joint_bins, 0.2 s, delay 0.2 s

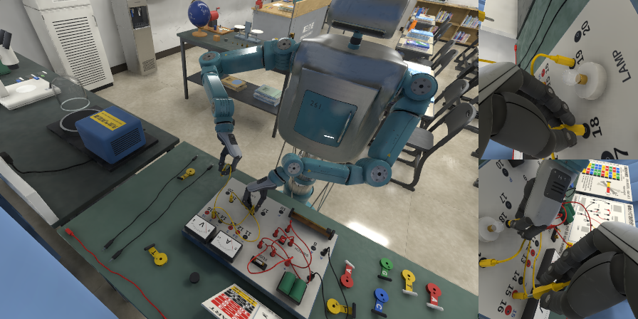R joints 64 62 -75 113 67 -41 -32, 492 -219 189, 44 -12 -89, 25 97 0, 4, tips 13 35 125, 24 54 127, 7 54 125. L joints 43 3 -66 81 14 -57 -4, 491 -80 70, 39 17 -91, -42 91 -1, 4, tips 15 -37 125, 24 -54 125, 7 -56 126. Torso joints 379. Base. Camera 986 91 793, -65 -33 -68, -52 85 8

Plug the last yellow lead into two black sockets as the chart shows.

128 128 128 128 128 128 128 0 128 128 128 128 128 128 128 128 128 128 128 128 126 128 130 128 0 128 128 128 128 129 128 128 128 128 128 128 128 128
